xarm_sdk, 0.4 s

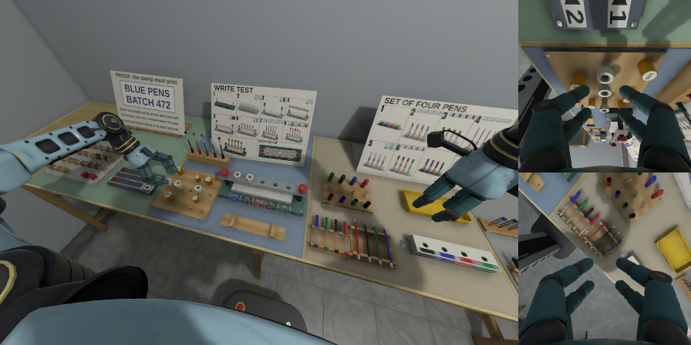R 391 -277 258, 0 0 -100, 76 -65 0, 30, tips 19 -23 131, 19 23 131, -19 24 131, -19 -23 131. L 421 447 79, 1 -50 -86, 100 1 0, 40, tips 19 28 131, 19 -28 131, -19 -27 131, -19 27 131. Base. Head 15 50. Camera 127 21 567, 62 17 -77, 26 -97 0
right.set_servo_cartesian([390.7, -277.4, 258.5, 179.9, 0.0, 49.6])
right.set_gripper_position(226)
right.move_thumb(18.5, -22.8, 131.2)
right.move_index(18.6, 23.2, 131.2)
right.move_middle(-18.6, 23.5, 131.0)
right.move_ring(-18.6, -23.5, 131.1)
left.set_servo_cartesian([421.1, 447.5, 78.6, 179.7, 30.1, 90.2])
left.set_gripper_position(301)
left.move_thumb(18.7, 27.6, 131.1)
left.move_index(18.6, -28.1, 130.8)
left.move_middle(-18.6, -27.2, 131.1)
left.move_ring(-18.6, 27.4, 131.2)
base.move(0.0, 0.0, 0.0)
head.move(15.1, 49.9)

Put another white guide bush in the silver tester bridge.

right.set_servo_cartesian([390.7, -277.3, 258.5, 179.9, 0.0, 49.6])
right.set_gripper_position(230)
right.move_thumb(18.6, -23.4, 131.8)
right.move_index(18.6, 23.8, 131.1)
right.move_middle(-18.6, 23.2, 130.9)
right.move_ring(-18.6, -23.2, 131.0)
left.set_servo_cartesian([421.6, 446.8, 53.5, 179.9, 29.8, 89.9])
left.set_gripper_position(302)
left.move_index(18.6, -27.8, 130.8)
left.move_middle(-18.6, -26.6, 131.4)
left.move_ring(-18.6, 26.9, 130.6)
base.move(0.1, 0.0, 0.0)
head.move(15.1, 49.8)
